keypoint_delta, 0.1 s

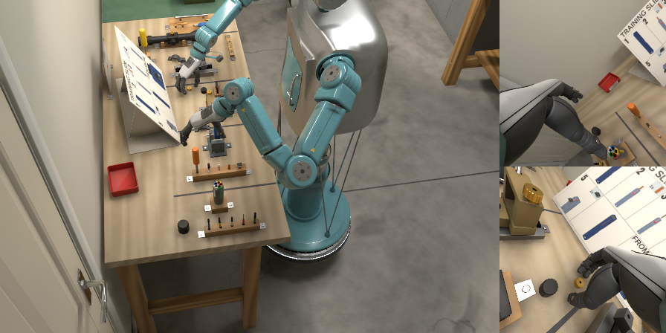R -213 1539 1625, 0 100 0, -78 0 -63, 43, tips 15 18 124, 24 76 125, 6 76 125. L -114 1242 1092, 0 100 0, 99 0 17, 96, tips 15 12 123, 21 -106 124, 4 -106 125. Base. Camera 2375, 2 78 62, 100 -2 0

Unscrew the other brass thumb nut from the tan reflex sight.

R500498500504500503497500497t500500500i500500500m500500500 L500500500
